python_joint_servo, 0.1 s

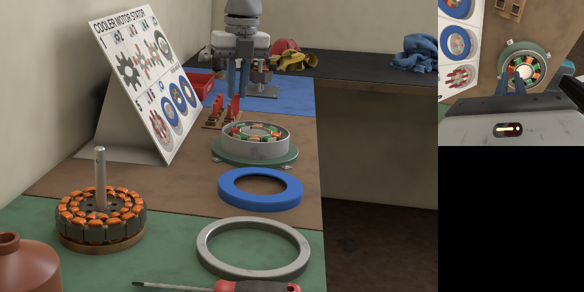R joints 30 37 95 0 48 45, 557 -281 126, 1 0 -100, -97 -26 -1, 14. Torso joints 481. Camera 581 747 382, 1 -94 -34, -100 -2 5
arm.servo_j([0.516, 0.640, 1.663, 0.006, 0.832, 0.787])
arm.gripper.move(0.014)
torso.move(0.481)

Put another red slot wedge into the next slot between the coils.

arm.servo_j([0.477, 0.590, 1.753, 0.008, 0.796, 0.380])
arm.gripper.move(0.008)
